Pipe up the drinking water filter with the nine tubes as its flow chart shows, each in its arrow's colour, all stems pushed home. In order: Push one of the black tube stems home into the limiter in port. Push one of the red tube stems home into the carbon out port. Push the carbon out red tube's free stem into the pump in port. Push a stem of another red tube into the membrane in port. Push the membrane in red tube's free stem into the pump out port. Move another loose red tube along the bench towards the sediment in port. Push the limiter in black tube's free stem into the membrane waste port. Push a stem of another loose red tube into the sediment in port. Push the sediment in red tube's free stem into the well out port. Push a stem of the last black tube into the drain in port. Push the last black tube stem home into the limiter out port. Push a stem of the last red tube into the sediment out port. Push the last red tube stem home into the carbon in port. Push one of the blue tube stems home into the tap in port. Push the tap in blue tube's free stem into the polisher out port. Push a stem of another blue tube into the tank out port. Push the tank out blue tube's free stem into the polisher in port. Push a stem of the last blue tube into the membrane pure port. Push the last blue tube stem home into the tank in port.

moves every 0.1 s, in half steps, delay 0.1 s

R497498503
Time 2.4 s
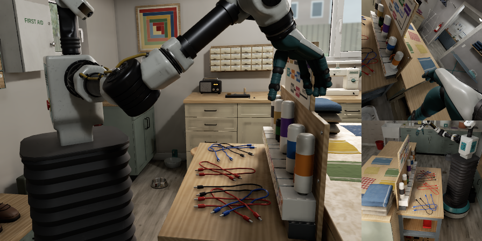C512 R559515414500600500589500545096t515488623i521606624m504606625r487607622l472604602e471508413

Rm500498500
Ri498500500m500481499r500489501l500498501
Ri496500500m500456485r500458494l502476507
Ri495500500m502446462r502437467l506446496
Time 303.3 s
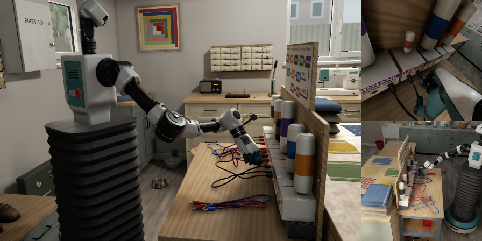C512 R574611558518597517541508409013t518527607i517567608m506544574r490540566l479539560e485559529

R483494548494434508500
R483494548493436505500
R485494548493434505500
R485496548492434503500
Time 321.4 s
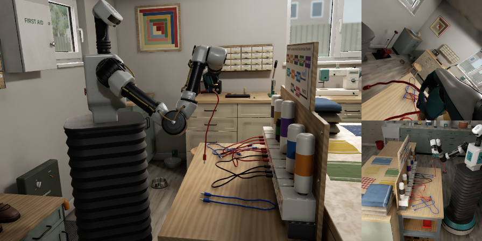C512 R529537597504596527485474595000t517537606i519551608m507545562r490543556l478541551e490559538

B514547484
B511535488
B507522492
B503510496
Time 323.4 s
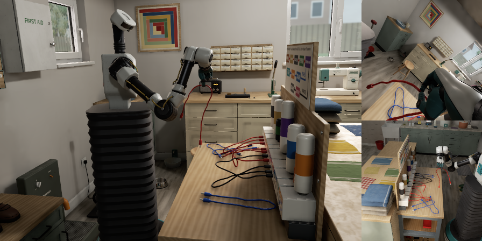C512 R528537653509596526502474597000t517537606i519551608m507545562r490543556l478541551e479558604

hold
hold
hold
hold
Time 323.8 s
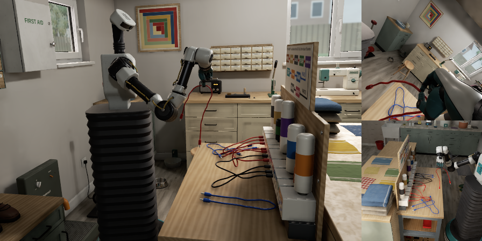C512 R528537653509596526502474597000t517537606i519551608m507545562r490543556l478541551e479559605

hold
hold
hold
hold
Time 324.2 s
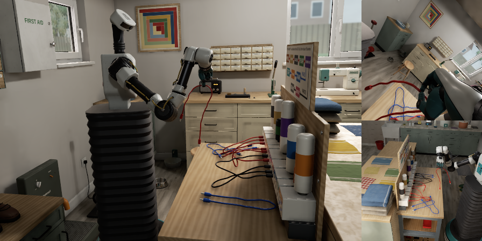C512 R528537652509596526502474596000t517537606i519551608m507545562r490543556l478541551e479559604

R500510494499502492500
R504524480499504483500
R507548461498508475500
R506566450499510470500
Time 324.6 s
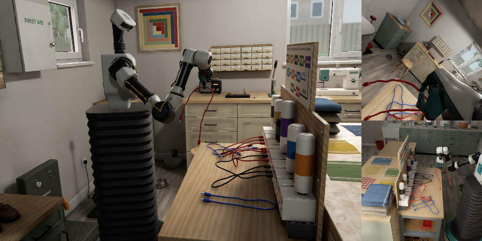C512 R529540650516595525502474597000t517537606i519551608m507545562r490543556l478541551e476560601

R501586443498508475500
R494592439495506485500
R489590433487508497500
R485580425481512507500
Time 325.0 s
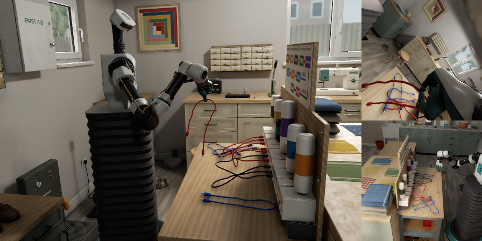C512 R530556638530593522503476597000t517537606i519551608m507545562r490543556l478541551e458561585

R482572419474516515500
R482566413470520519500
R482562411468522522500
R481560408466524524500
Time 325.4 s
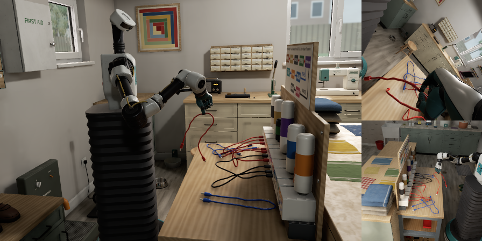C512 R526571622522597503516493599000t517537606i519551608m507545562r490543556l478541551e446556574

R480560409468524525500
R478562408469524524500
R480562407471522522500
R481564408472522521500
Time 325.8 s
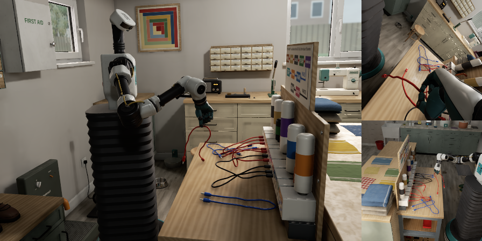C512 R522583603506598481530516594000t517537606i519551608m507545562r490543556l478541551e442554571

R482566411473520516500
R482570413476518513500
R482574413478514510500
R482578416484512507500
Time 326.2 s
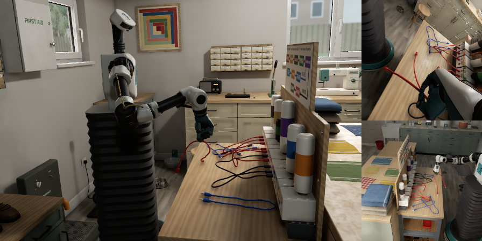C512 R518596585492594466539535585000t517537606i519551608m507545562r490543556l478541551e438556572

R482584422496512502500
R483590430507512498500
R485596437519512493500
R487598444529512488500
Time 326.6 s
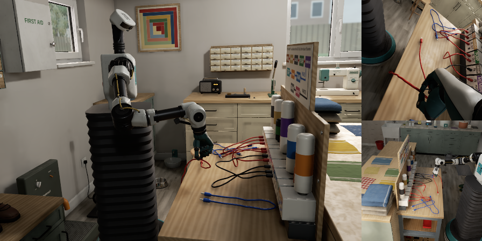C512 R515614570487593466545536582000t517537606i519551608m507545562r490543556l478541551e434557572

R489594454534510485500
R491586464534508485500
R494568476530506486500
R495552485526506488500
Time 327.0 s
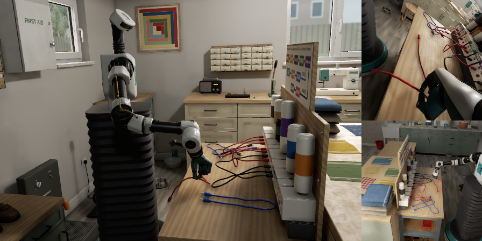C512 R513632561494599488553514584000t517537606i519551608m507545562r490543556l478541551e434558572

R498532490518504491500
R498522496514502493500
R498510499
hold
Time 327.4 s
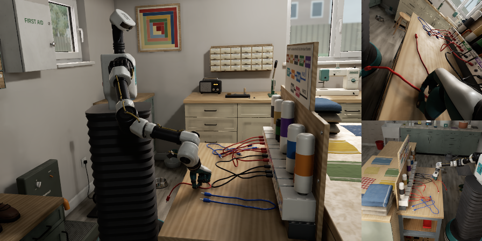C512 R513639560500600500555500583000t517537606i519551608m507545562r490543556l478541551e438561575

hold
hold
hold
hold
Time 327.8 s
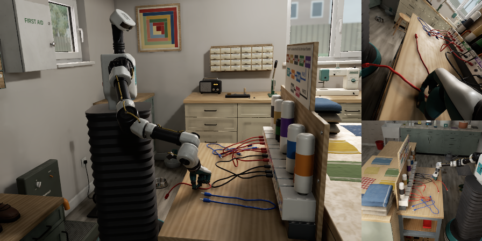C512 R513639560500600500555500584000t517537606i519551608m507545562r490543556l478541551e439561576

hold
hold
hold
hold
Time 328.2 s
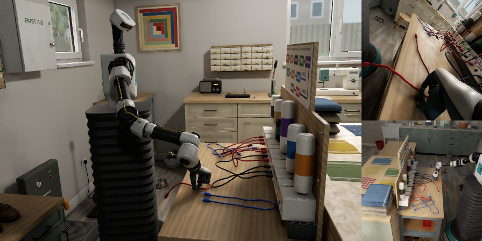C512 R513639560500600500555500584000t517537606i519551608m507545562r490543556l478541551e439561576

hold
R502480510496498502500
R507462516493496505500
R512434526489492507500
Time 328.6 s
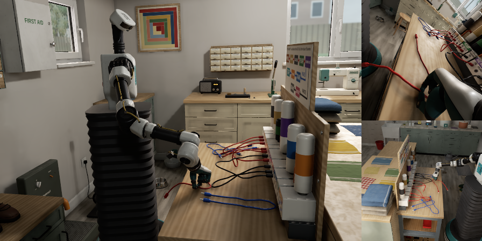C512 R514638560499600499554501584000t517537606i519551608m507545562r490543556l478541551e439561576

R515416534486490507500
R521398544486490507500
R524392549488490508500
R527388552491492508500
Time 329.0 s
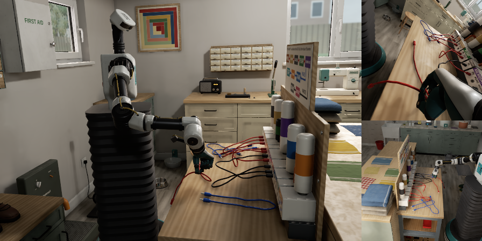C512 R517622567495599490549511587000t517537606i519551608m507545562r490543556l478541551e435556571

R527392555493494505500
R529392556
R529392559501500498500
R530396560505504497500
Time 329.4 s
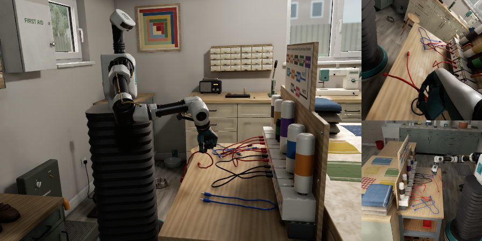C512 R522602576493599486545516588000t517537606i519551608m507545562r490543556l478541551e437551568

R531400563510508495500
R532402567514510493500
R534404568518512491500
R534404571519514490500
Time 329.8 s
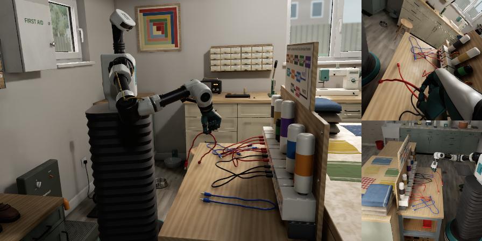C512 R528583588496600492550509586000t517537606i519551608m507545562r490543556l478541551e442548568

R536406572518514489500
R534408574516514490500
R534410577515512489500
R534414577513512490500
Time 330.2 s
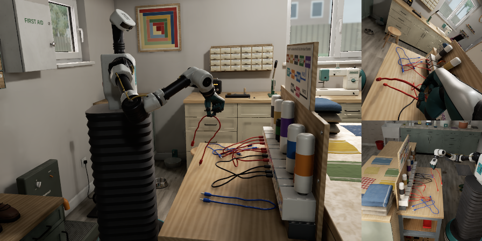C512 R535566602503600504558496581000t517537606i519551608m507545562r490543556l478541551e448548570

R533422573512512492500
R529432564511512493500
R523442556509510492500
R518456544505506494500
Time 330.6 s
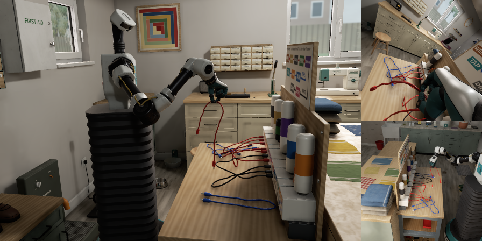C512 R541552615509599511564486576000t517537606i519551608m507545562r490543556l478541551e459553579

R513466534504504495500
R506480521
hold
hold
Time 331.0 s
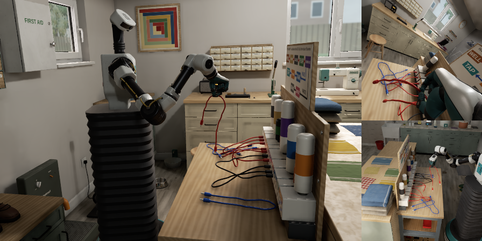C512 R544547621511599513565483574000t517537606i519551608m507545562r490543556l478541551e465556585

hold
R497514497500502500500
R498532493500506500500
R496556483499510502500
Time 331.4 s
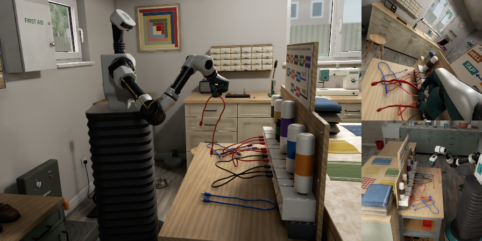C512 R544549620511599513566483573000t517537606i519551608m507545562r490543556l478541551e465556585

R492572475497514503500
R488584461496516505500
R485588453495520503500
R481588442492522506500
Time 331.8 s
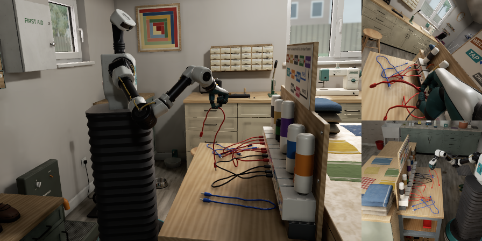C512 R543563614510599510573486567000t517537606i519551608m507545562r490543556l478541551e455559581

R479584438492522509500
R479582432492522509500
R477580431491522511500
R473576430492520512500
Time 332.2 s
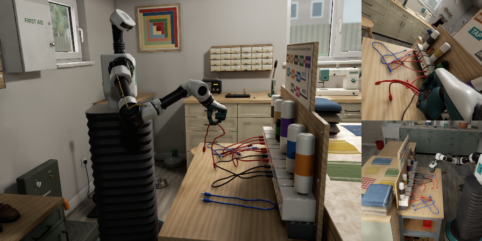C512 R539580601506600504582493556000t517537606i519551608m507545562r490543556l478541551e443557574

R470574427492520512500
R466572426492518512500
R463570426492516512500
R459568428494512513500
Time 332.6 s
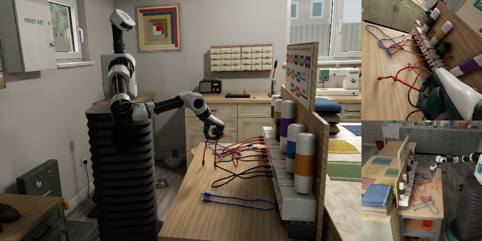C512 R533594587498600499589502546000t517537606i519551608m507545562r490543556l478541551e434552568

R456566428494510513500
R455568430494510510500
R454572434496510507500
R454580440499510502500
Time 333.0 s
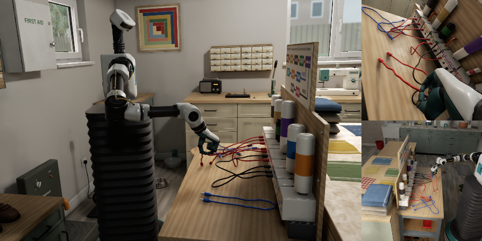C512 R524608573490599496592511539000t517537606i519551608m507545562r490543556l478541551e429547565

R457582445500508497500
R461584453501506493500
R464584462502506491500
R471578470503504490500
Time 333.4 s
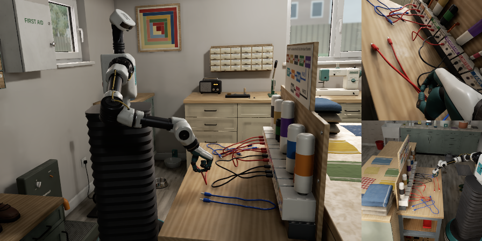C512 R517624562492600497594508534000t517537606i519551608m507545562r490543556l478541551e424547565

R474568475503504490500
R482552484503502490500
R485538490502502491500
R493520496
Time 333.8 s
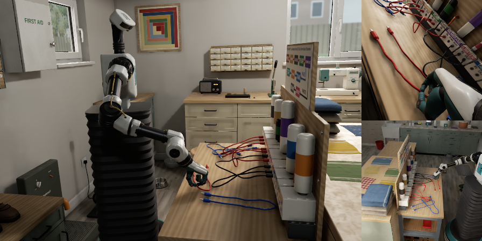C512 R512637558499600500595501532000t517537606i519551608m507545562r490543556l478541551e421554568

hold
hold
hold
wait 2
R502496501
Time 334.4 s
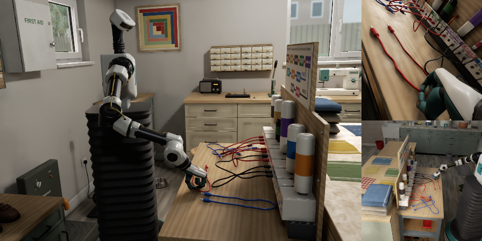C512 R512639557500600500595500532000t517537606i519551608m507545562r490543556l478541551e420556569

R503494503
hold
R500496503
hold
hold
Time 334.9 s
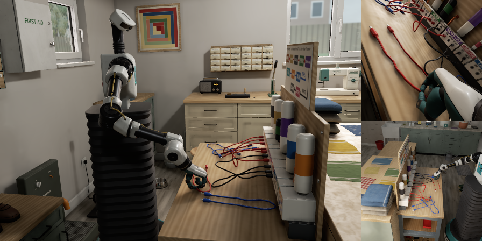C512 R512639557500600500595500532000t517537606i519551608m507545562r490543556l478541551e421556569

Rt504524483i506478480m500500501r500500501
Rt502508494i502494492m500500504r500500503l501498502
Rt499489501i498517499m500499508r500498508l501498505
Rt499481501i497524500r500498505l501498507
Rt498479501i497525500r500499503l500499506
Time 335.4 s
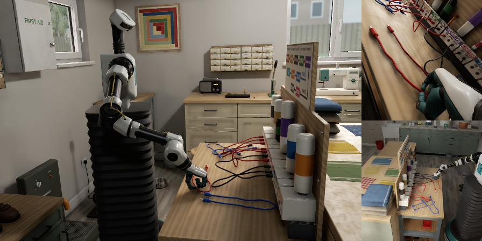C512 R512639557500600500595500532004t517532606i518560607m507544568r490541561l479539555e421556569

Rt499489500i499512500m500500505r500500502
Ri500503500
Ri500499500r500500502
Rr500500502
